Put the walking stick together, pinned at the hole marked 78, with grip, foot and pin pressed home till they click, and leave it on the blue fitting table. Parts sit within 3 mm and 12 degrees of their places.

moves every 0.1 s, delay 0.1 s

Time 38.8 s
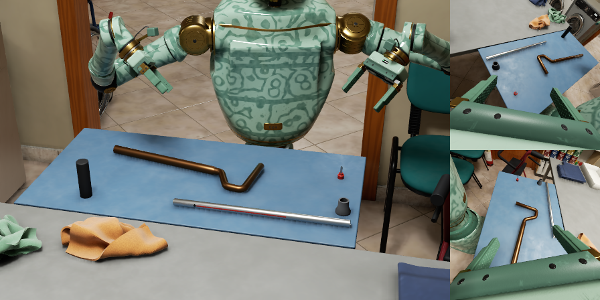C528 R457685686567568471497464407110e401700748 L585682665434565463444490582110e666681730

hold
R500496501e498493504 L500496501
R500488501499500500500e494477512 L500488502e499489502
R500479502e493464516 L500479502499500500500e499481503
R500475502e494460514 L500475502e498478503
R500475501e495462511 L500475501e497477502
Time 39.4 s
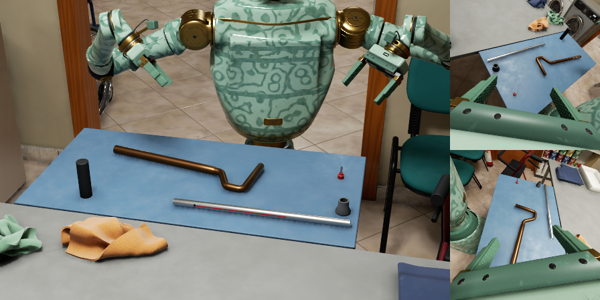C528 R457679686567568471497463407110e399691752 L584676665434565462444491582110e666676730

R500480499e496467509 L500480499e498479502
R500488499e498477507 L500489499e498485502
R500496499501500500500 L500497499501500500500e499493501
hold
hold
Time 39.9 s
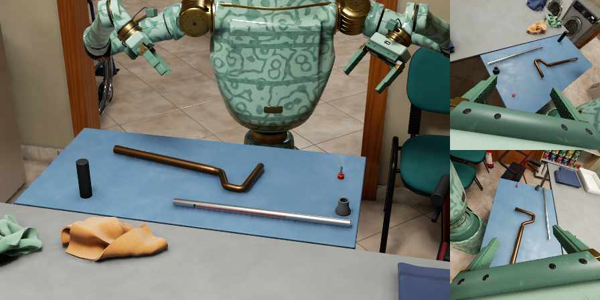C528 R457672686567568471497464407110e397676757 L585670665434566463444490582110e665667732

hold
hold
B500498499
B501490494
L499499500 B503478487
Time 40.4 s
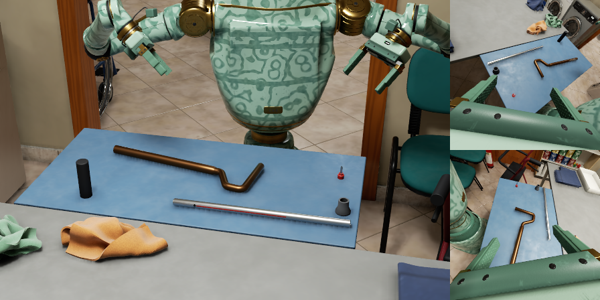C528 R456672686567568471497464407110e397676756 L584669665434565463444490582110e665668731

B505466480
B506456474
B507448470
B508443468
B508441466
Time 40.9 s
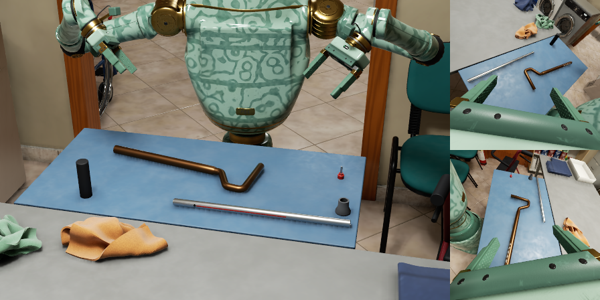C528 R426672690564568465488464407110e376676765 L552669658431565469451490587110e641668719

B507444467
B506450471
B506459476
B505469482
B503482490
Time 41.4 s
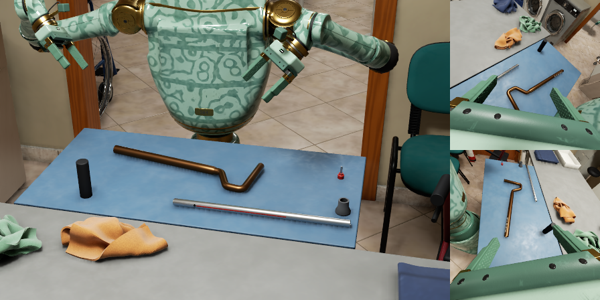C528 R391672699560568459478464409110e348676779 L511669654428566477461490591110e606668704

hold
hold
hold
hold
hold
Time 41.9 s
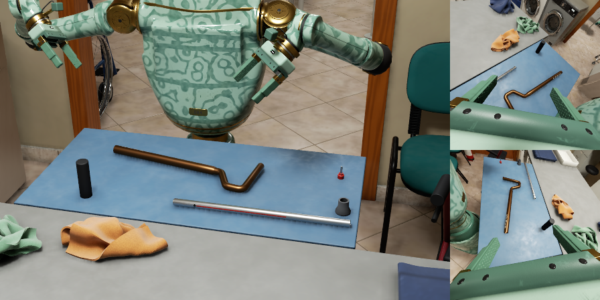C528 R387672700560568458478464409110e343676782 L508669653428565477462490592110e600668702

hold
hold
hold
hold
R500500500
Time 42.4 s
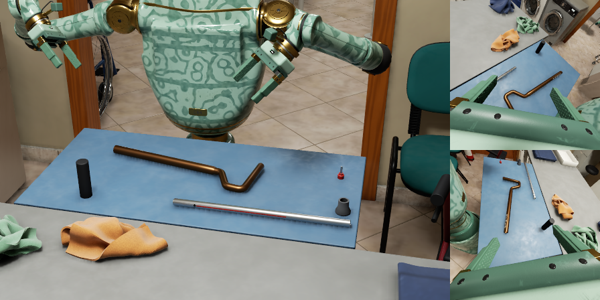C528 R387672700560568458478464409110e343676781 L508669653428565477462490592110e600668702

R500502499500501499500
R501506496501502498500
R501511492502504498500e502508496
R502515488503506497500e503512493
R504519485504507495500e504515492
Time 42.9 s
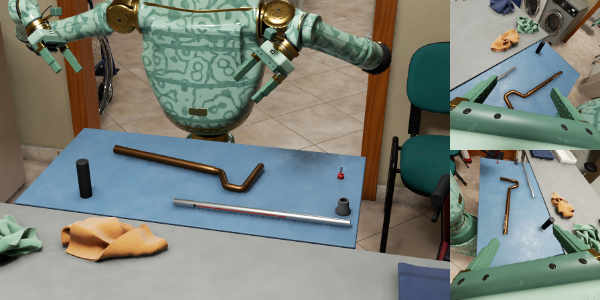C528 R388675698560568457473467410110e344678781 L508669653428565477462490592110e600667702

R507524481505507494500e504515490
R510528479506508494500e505517487
R515531477506509493500e507520485
R521533475506508493500e508522482
R527535474506507494500
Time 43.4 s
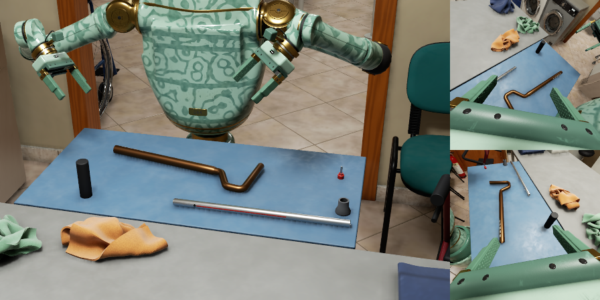C528 R394690687561566456458480412110e347687775 L508669653428566477462490592110e600667702

R534535474506507494500
R541533475506506494500e512520474
R547531477506504495500e512517472
R552529481505502496500e513515470
R556527484504500496500e514514470
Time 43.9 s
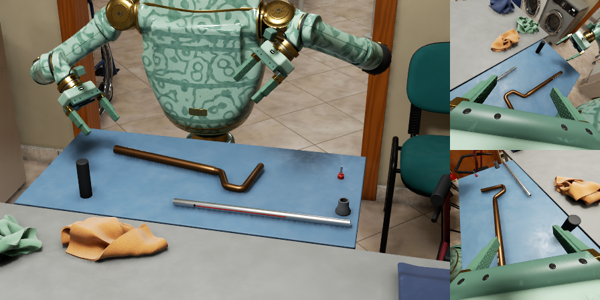C528 R416708674564565458449495414110e353697761 L508669653428566477462490592110e600668702

R559523488502499497500e515511470
R558520493502499498500e515507470
R556518498501498499500e514505471
R552516502500496499500e513503473
R548513505500496500500e512501475
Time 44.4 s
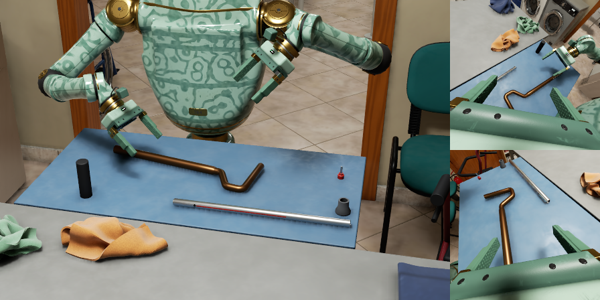C528 R446719671567564463452501413110e361702745 L508669653428566477462490592110e600667702

R542511507500496500500e511499477
R536510509500496500500e510498481
R529509509500496500500e508498485
R522506508499497500500e506498488
R515504506499498500500e504498491
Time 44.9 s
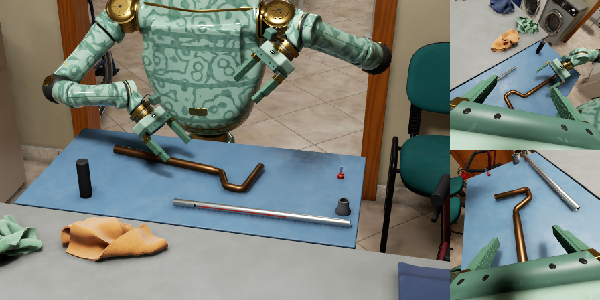C528 R465725675570564468458501409110e367702734 L508669653428566477462490592110e600667702

R509502504
hold
hold
hold
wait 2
R500500501500500500460 L486505499499502500465
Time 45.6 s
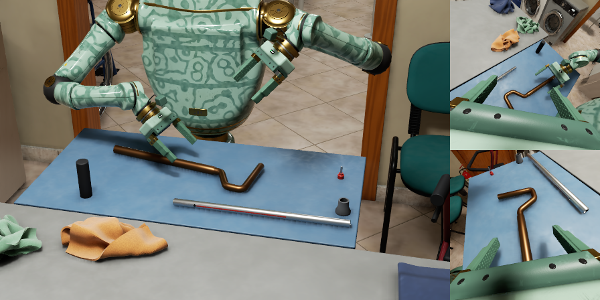C528 R468726677570564469459500409110e368702732 L508669653428565477462490592110e600668702

R500500501500500500460 L471511497499504501500
R499500500500500500466 L460516495499506501500
L455518495498507501500
L453518495498507501500
L452518495498507501500
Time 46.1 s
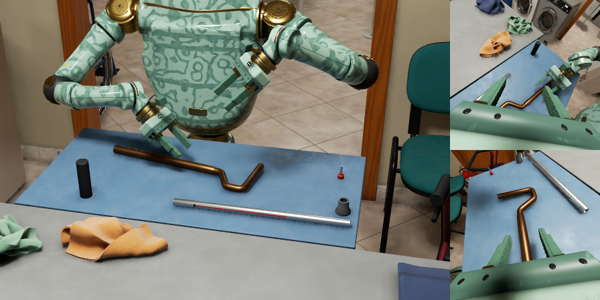C528 R468726677570564469459500409055e368702732 L490677651425564483471491595075e590674692

L452519495498507501500
L452519495498507501500
L453519495498507501500
L453519494498507501500
L452519494498507501500
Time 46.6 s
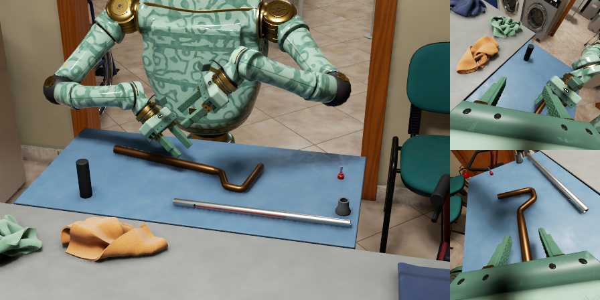C528 R468726677570564469459500409055e368702732 L465687647423563492484493599075e569681680

L452519494497507501500
L453519494497507502500
L454519495498506502500
L453519495498506501500
L453518494498507501500
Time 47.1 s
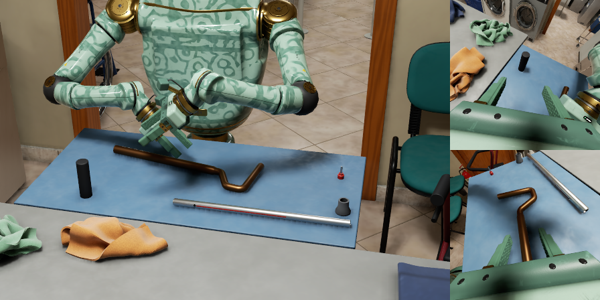C528 R468726677570564469459500409055e368702732 L439697643421561500498496600075e547685674

L453519493498507501500
L454519494498506501500
L461516495498505501500
L470511496498504501500
L484506497
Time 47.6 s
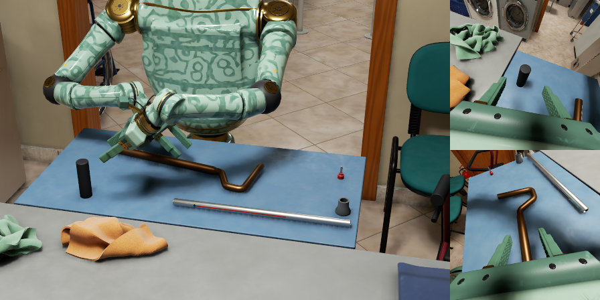C528 R468726677570564469459500409055e368702732 L416707640421561509510499599075e522684674

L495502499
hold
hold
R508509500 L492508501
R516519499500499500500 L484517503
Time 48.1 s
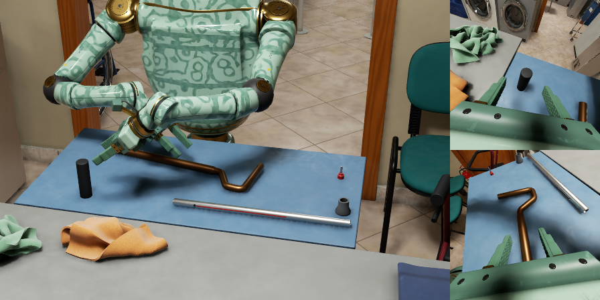C528 R468726677570564469459500409055e368702732 L413708639421560509511500599075e517683675

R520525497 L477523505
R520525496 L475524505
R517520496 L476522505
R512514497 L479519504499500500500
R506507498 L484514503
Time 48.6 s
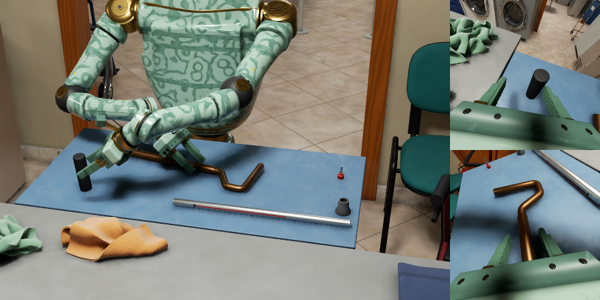C528 R478738675570564470460500408055e377709730 L401720642421560509511500599075e503684681

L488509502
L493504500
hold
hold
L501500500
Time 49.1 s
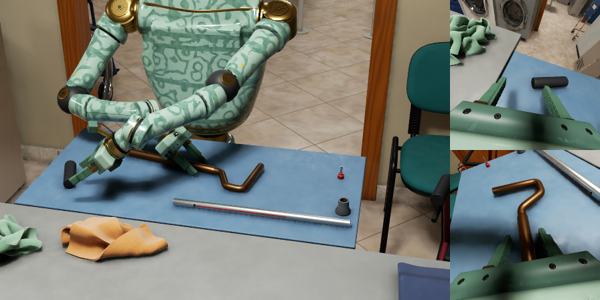C528 R479739675570564470460500408055e378709730 L396724642421560509511500599075e494681685

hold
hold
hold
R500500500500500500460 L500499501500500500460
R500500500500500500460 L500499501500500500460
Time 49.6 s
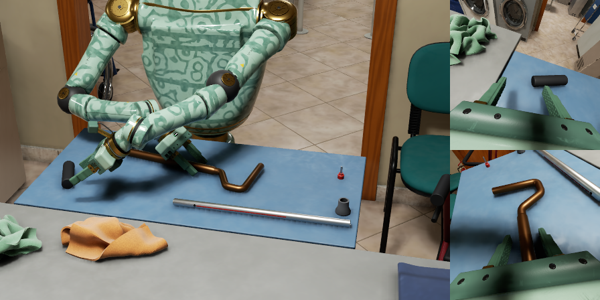C528 R479739675570564470460500408055e378709730 L397724642421560509511500599075e494681685

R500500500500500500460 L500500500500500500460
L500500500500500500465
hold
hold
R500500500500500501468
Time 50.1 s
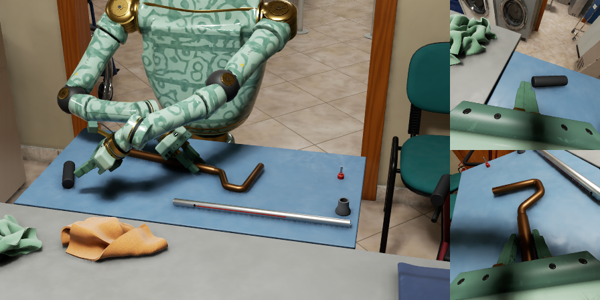C528 R479739675571564470460500408024e378709730 L397724642421561509511500599000e494681685

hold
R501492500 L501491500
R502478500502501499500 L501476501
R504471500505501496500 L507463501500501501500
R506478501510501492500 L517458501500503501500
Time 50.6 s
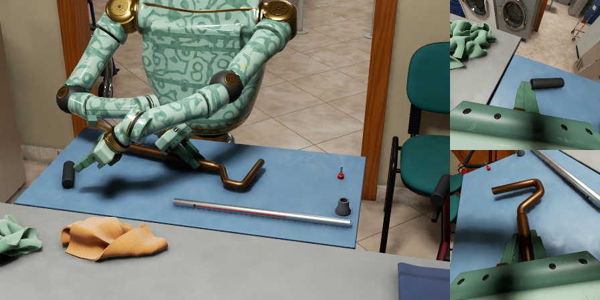C528 R479734674570565471459503409024e378708728 L397718642421560509511500599000e496680683

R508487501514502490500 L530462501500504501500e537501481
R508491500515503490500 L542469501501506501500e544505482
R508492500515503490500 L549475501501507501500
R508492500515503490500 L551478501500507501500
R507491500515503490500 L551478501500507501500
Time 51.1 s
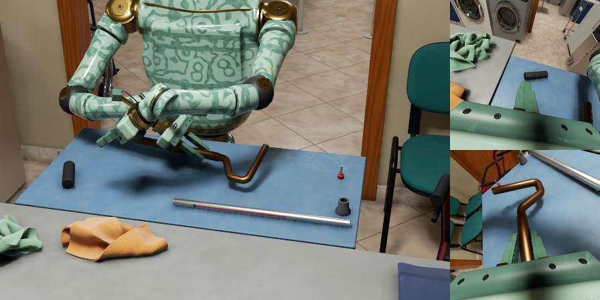C528 R483728675579559484459533415024e381708725 L416701642421559515519501598000e517681674

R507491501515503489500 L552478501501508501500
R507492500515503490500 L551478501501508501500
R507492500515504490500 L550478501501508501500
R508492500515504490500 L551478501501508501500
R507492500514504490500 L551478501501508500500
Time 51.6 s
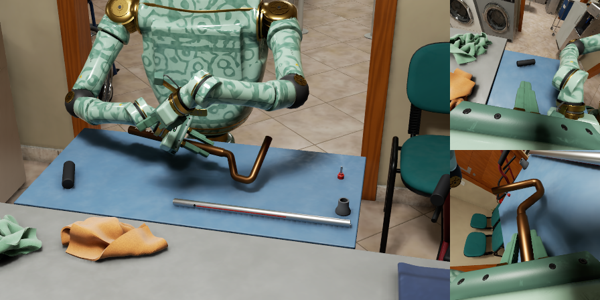C528 R487724674588548495462563432024e385711726 L443689643422558525531501595000e540679671

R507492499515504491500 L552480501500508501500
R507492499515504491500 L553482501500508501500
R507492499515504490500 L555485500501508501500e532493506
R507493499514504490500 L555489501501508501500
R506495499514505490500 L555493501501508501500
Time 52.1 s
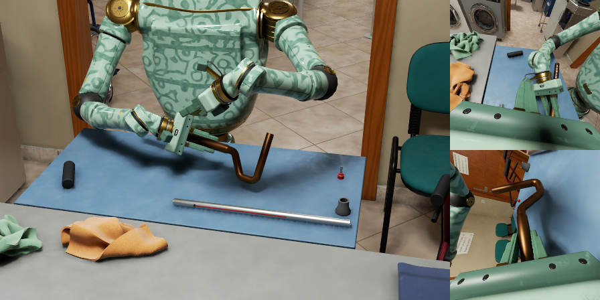C528 R490720674594534500470585456024e390714727 L471680644425557535544502590000e559674673

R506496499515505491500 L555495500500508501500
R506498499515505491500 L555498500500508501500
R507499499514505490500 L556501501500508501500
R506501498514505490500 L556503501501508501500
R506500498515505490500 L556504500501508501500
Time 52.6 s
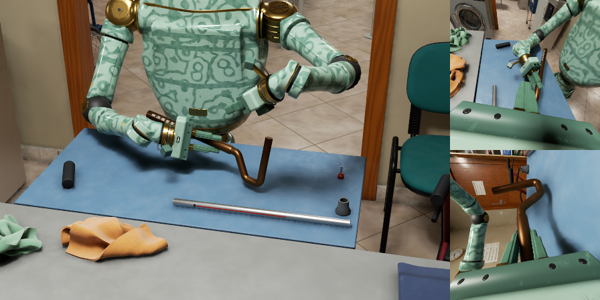C528 R494719673598518499482597484024e396719731 L500680645430556545555503583000e575669679

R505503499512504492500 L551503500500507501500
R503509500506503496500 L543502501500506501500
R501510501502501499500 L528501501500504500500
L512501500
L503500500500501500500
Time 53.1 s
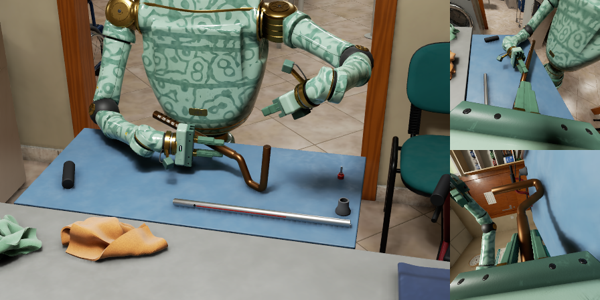C528 R496721672600508496491600498024e400723735 L521681646434555551563503578000e584664684

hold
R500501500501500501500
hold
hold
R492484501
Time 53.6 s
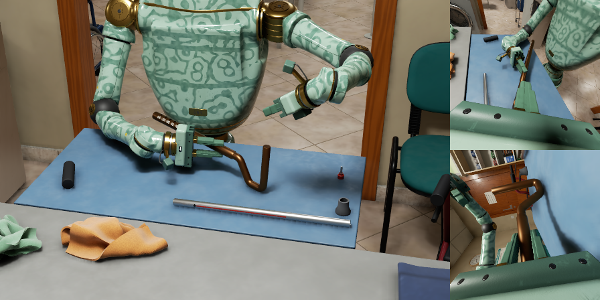C528 R496721672600508496492600498024e400723735 L521681646434555552563503577000e584664684

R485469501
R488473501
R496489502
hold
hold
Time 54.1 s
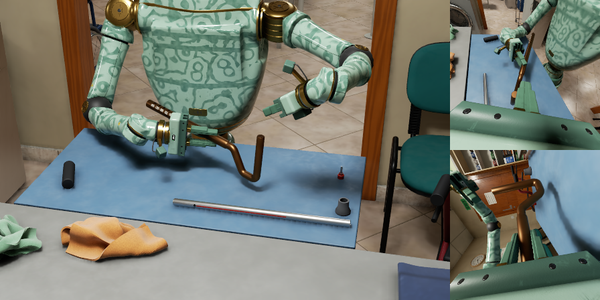C528 R491713673599510496490599500024e395721734 L521681646434555552563503577000e584664684

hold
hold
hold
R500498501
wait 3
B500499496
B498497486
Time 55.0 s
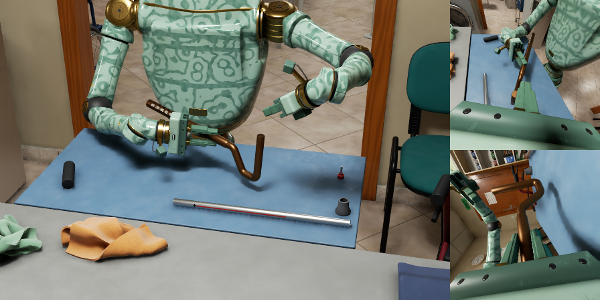C528 R491713673599510496490600500024e395721734 L521681646434555552563503577000e584664684

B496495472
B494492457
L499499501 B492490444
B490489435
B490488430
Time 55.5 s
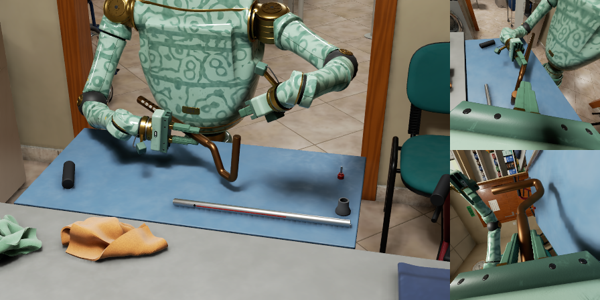C528 R476713675598510484490600501024e388721748 L502682644441554559572503569000e569664675

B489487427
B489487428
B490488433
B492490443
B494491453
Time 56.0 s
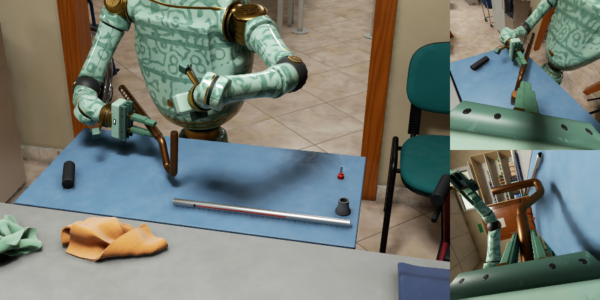C528 R445713687591510459491600503024e379721780 L462681651458555572588503548000e535664663

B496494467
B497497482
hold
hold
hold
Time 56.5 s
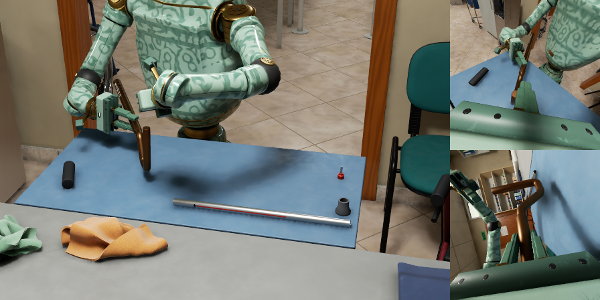C528 R433713694586510450491600504024e377721793 L447681656466555576592503539000e520664661

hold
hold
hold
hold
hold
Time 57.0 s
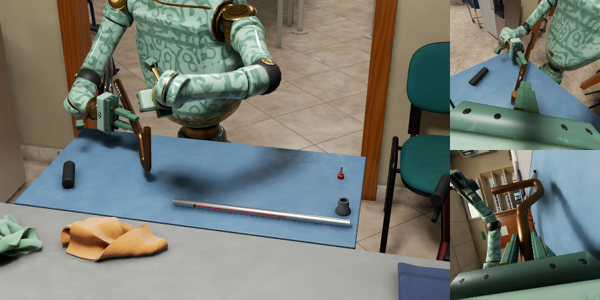C528 R434713694586510450491600504024e377721793 L447681656466554576592503539000e520664661

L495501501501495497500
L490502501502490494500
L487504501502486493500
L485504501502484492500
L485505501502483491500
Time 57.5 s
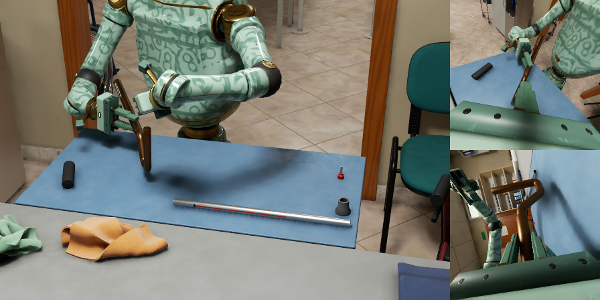C528 R434713694586510450491600504024e377721793 L443683656459556572585495553000e521666661

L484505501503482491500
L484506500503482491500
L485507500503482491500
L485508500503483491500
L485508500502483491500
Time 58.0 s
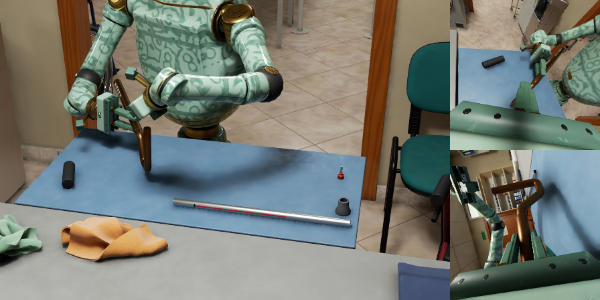C528 R434713694586510450491600504024e377721793 L435687656447560561562478576000e522670662

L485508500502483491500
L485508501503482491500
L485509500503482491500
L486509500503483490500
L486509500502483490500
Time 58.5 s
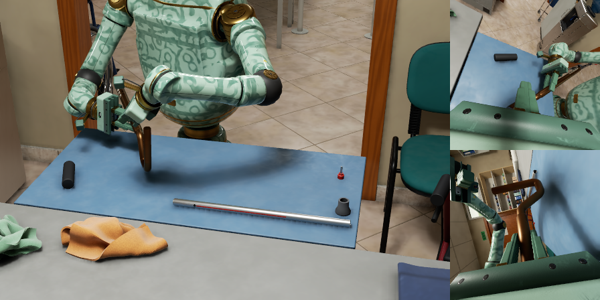C528 R434713694586510450491600504024e377721793 L426691655441566546530465589000e521672662

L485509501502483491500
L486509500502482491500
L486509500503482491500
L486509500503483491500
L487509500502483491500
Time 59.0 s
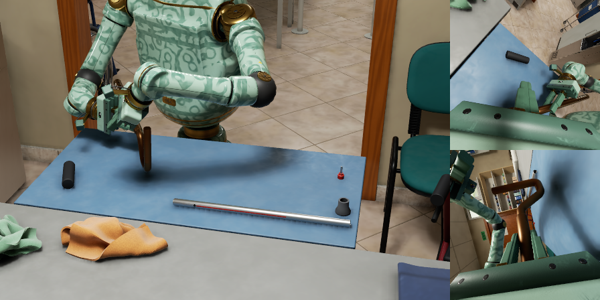C528 R434713694586510450491600504024e377721793 L419697655441574532495457590000e518674662

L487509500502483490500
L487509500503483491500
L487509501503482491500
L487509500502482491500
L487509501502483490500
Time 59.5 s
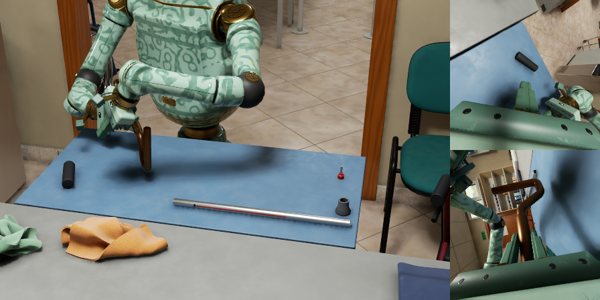C528 R434713694586510450491600504024e377721793 L411702655447583518460456580000e510674661

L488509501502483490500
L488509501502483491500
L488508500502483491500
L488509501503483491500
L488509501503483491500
